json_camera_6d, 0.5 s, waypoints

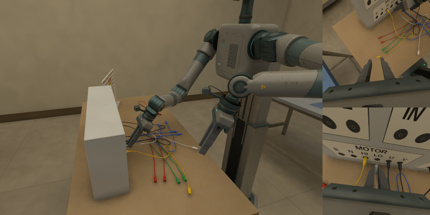R -166 192 987, -56 82 16, -32 -38 87, 12. L 152 145 682, -35 83 44, 20 -39 90, 34. Base. Camera 646, 1 -92 -40
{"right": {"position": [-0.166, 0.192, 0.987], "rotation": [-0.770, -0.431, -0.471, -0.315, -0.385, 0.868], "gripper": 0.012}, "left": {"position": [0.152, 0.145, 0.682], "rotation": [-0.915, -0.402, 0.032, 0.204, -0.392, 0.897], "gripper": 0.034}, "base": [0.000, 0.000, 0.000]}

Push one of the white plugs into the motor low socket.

{"right": {"position": [-0.181, 0.194, 0.982], "rotation": [-0.770, -0.431, -0.471, -0.315, -0.385, 0.868], "gripper": 0.000}, "left": {"position": [0.152, 0.145, 0.682], "rotation": [-0.915, -0.402, 0.032, 0.204, -0.392, 0.897], "gripper": 0.034}, "base": [0.000, 0.000, 0.000]}
